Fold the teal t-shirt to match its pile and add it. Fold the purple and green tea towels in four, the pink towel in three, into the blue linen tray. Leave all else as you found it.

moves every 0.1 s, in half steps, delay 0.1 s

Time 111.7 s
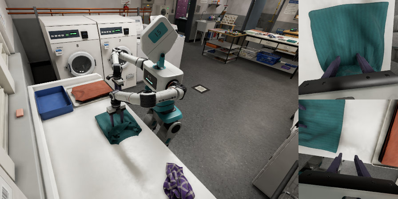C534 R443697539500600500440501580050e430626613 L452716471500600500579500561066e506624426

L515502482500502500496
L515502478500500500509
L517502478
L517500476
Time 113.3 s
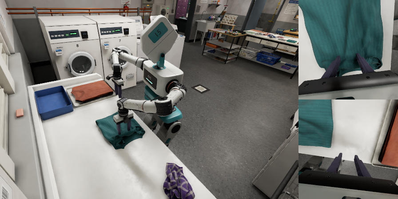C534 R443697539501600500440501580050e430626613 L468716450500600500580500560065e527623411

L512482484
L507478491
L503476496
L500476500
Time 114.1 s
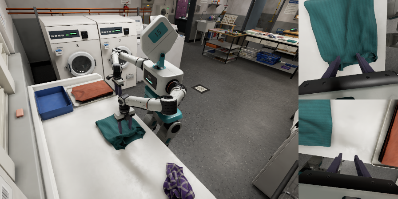C534 R443697539500600500440501580050e430626613 L470707447500600500580500560065e533620410

L497464504
L497472504e501484504
L497480504e499484506
hold
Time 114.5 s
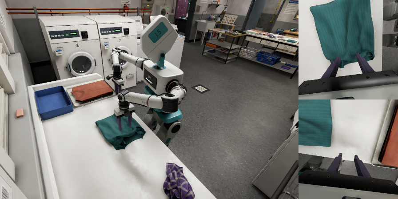C534 R443697539500600500440500580050e430626613 L470700447500600500580500560065e534617410

L500496500
hold
L500500500
L502502500
L507506495
L516512490500502500497
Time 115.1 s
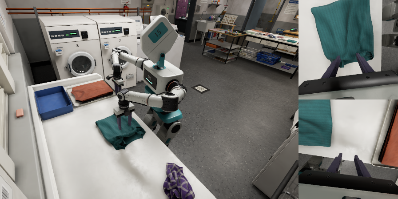C534 R443697539500600500440501580050e430626613 L470699448500600500580500560065e534616411

L522520485500504500500
L525526481500504500500
L522530485500504500500
L518532486498504500500
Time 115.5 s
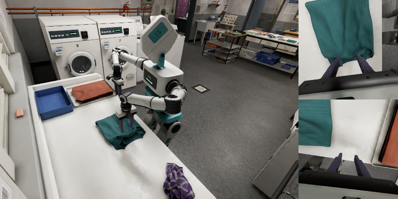C534 R443697539500600500440501580050e430626613 L474703445500600500581500558062e538618409

L511534491500504500500
L505536497500502500500
L500538498
L500538500
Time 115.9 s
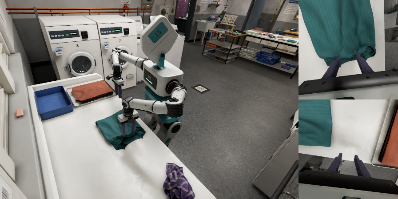C534 R443697539500600500440501580050e430626613 L477710443500600500583500556062e540622407

L500534500500500500497
L500524500
L500512500
L500504500500500500496
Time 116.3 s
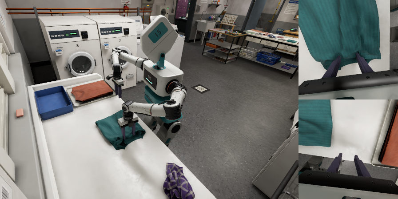C534 R443697539500600500440500580050e430626613 L477717443500600500583500556062e538625407

L500502500500500500490
hold
L500500500500500500510
hold
hold
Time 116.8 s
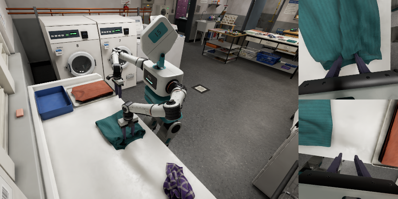C534 R443697539500600500440501580050e430626613 L477718443500600500583500556051e538625407

hold
hold
L500504500
L500506500
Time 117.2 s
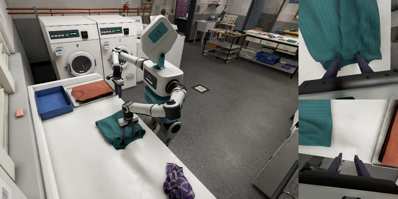C534 R443697539500600500440500580050e430626613 L477718443500600500583500556061e538625407

L500508500
L500508500
hold
L500504500
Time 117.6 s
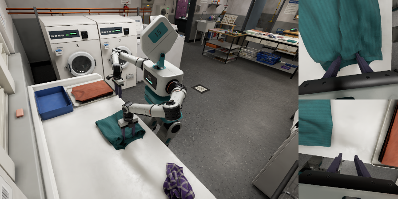C534 R443697539500600500440501580050e430626613 L477719443500600500583500556061e537626407

L502504500
L502506500
L500506500500500500497
L500506500500500500509
L502506500500500498490
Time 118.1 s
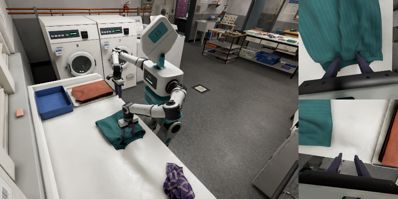C534 R443697539500600500440501580050e430626613 L476720443499600499583501556061e537626407

hold
hold
hold
L502506500502500498506
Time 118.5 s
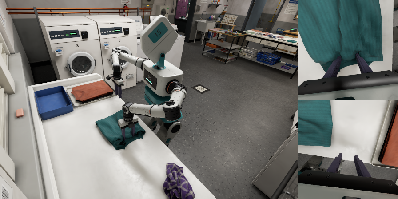C534 R443697539500600500440501580050e430626613 L476720443499600499583501556054e537626407

hold
hold
L502504500500500498500
R498500500 L502504500
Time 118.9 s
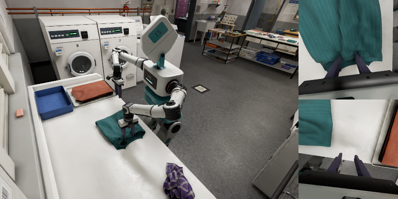C534 R443697539500600500440501580050e430626613 L476720443499600500583501556060e538626407

hold
hold
R500500500 L500492500
L500476500
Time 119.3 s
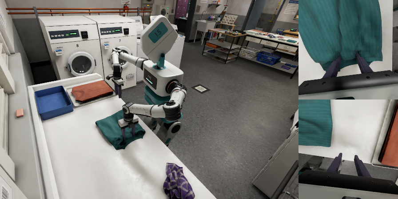C534 R443697539500600500440501580050e430626613 L477720443499600500583501556060e538626407

L496456499500500498500
L492442501500500498500
L485440504500500498500
L479446509
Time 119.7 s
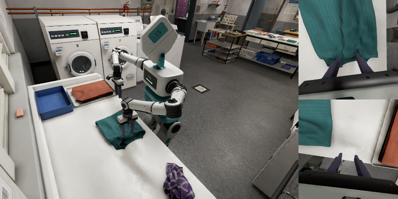C534 R443697539500600500440500580050e430626613 L476711443500600500583500556060e539623407

L467452518
L458456524e460472523
L459464522
L467476518
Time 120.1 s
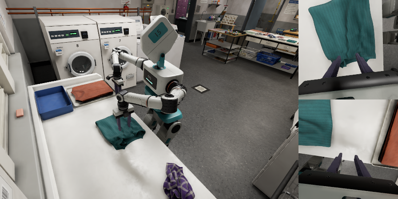C534 R443697539500600500440500580050e430626613 L468699447501600500583499556060e533618410

L482490510
L494498503
hold
L500500500
L500500500
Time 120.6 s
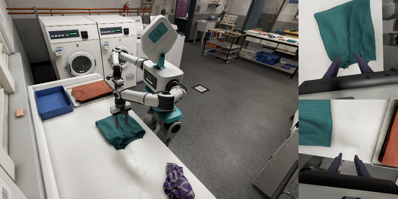C534 R443697539500600500440500580050e430626613 L464697449501600500583499556060e529616413

L494500503500494500500
L483500506500486500500
R500500498500498500500 L471498508500478500500
R501500496500498500503 L464498513500472500500
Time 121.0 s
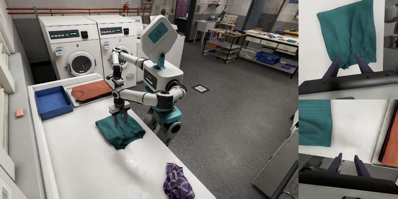C534 R443697539500600500440500580050e430626613 L462697449501600500579499562060e527616414

R501502494 L462498515500468500500
R501502492500498500504 L462500515500468500500
R503502490 L462500513500468502500
R504502488500498500500 L462498515500468502500
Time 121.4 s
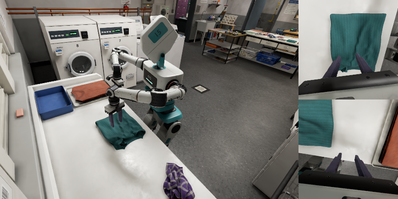C534 R443697538500600500439500579054e429626612 L455697452501600500564499577060e519615418

R504502488 L464498515500468502500
R504502488500498500500 L464500515500468500500
R504502484 L466500515500468500500
R504502484500498500503 L466500515500468502500
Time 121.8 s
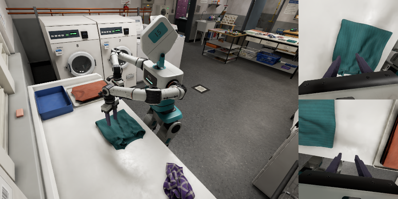C534 R444697535500600500437500578054e428626609 L446696456501600500541499591060e513615423

R504504484 L468500516500468502500e474492527
R504504482500498500504 L468500516500468502500
R505504480 L467498518500468502500
R505504480 L471500518500468500500
